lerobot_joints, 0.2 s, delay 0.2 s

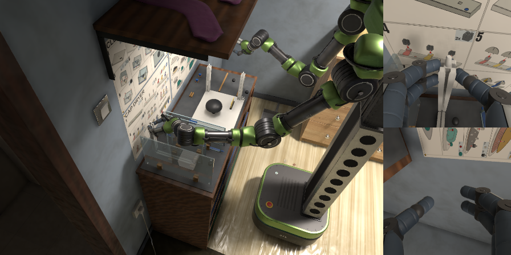R joints 16 8 106 -7 -83 -1, 657 -412 1048, 88 -33 -33, 35 1 94, 36, tips 0 -27 145, 12 26 146, -12 26 146. L joints 20 34 60 66 -66 31, 830 356 1040, 90 1 -44, 1 -100 0, 16, tips 0 16 145, 12 -17 146, -12 -16 146. Torso joints 708. Base. Camera 323 1136 2105, 24 -60 -76, -93 -36 0
{"right_j1.pos": 16.3, "right_j2.pos": 8.0, "right_j3.pos": 106.2, "right_j4.pos": -7.0, "right_j5.pos": -83.4, "right_j6.pos": -1.2, "right_grip.pos": 29, "right_thumb_x.pos": 0.0, "right_thumb_y.pos": -26.8, "right_thumb_z.pos": 145.2, "right_index_x.pos": 11.5, "right_index_y.pos": 26.3, "right_index_z.pos": 146.4, "right_middle_x.pos": -11.5, "right_middle_y.pos": 26.3, "right_middle_z.pos": 146.3, "left_j1.pos": 20.4, "left_j2.pos": 33.6, "left_j3.pos": 59.9, "left_j4.pos": 66.4, "left_j5.pos": -66.1, "left_j6.pos": 30.7, "left_grip.pos": 13, "left_thumb_x.pos": 0.0, "left_thumb_y.pos": 16.4, "left_thumb_z.pos": 145.1, "left_index_x.pos": 11.5, "left_index_y.pos": -16.5, "left_index_z.pos": 146.2, "left_middle_x.pos": -11.5, "left_middle_y.pos": -16.4, "left_middle_z.pos": 146.1, "t1.pos": 707.5, "forward.pos": 0.0, "left.pos": 0.0, "turn_left.pos": 0.0}

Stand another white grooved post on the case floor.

{"right_j1.pos": 16.3, "right_j2.pos": 8.0, "right_j3.pos": 106.2, "right_j4.pos": -7.0, "right_j5.pos": -83.4, "right_j6.pos": -1.2, "right_grip.pos": 29, "right_thumb_x.pos": 0.0, "right_thumb_y.pos": -26.7, "right_thumb_z.pos": 145.2, "right_index_x.pos": 11.5, "right_index_y.pos": 27.0, "right_index_z.pos": 146.4, "right_middle_x.pos": -11.5, "right_middle_y.pos": 27.0, "right_middle_z.pos": 146.3, "left_j1.pos": 20.5, "left_j2.pos": 33.6, "left_j3.pos": 57.7, "left_j4.pos": 67.7, "left_j5.pos": -65.0, "left_j6.pos": 27.7, "left_grip.pos": 1, "left_thumb_x.pos": 0.0, "left_thumb_y.pos": -5.5, "left_thumb_z.pos": 135.5, "left_index_x.pos": 11.5, "left_index_y.pos": 3.5, "left_index_z.pos": 137.6, "left_middle_x.pos": -11.5, "left_middle_y.pos": 4.8, "left_middle_z.pos": 136.6, "t1.pos": 707.5, "forward.pos": 0.2, "left.pos": 0.0, "turn_left.pos": 0.0}
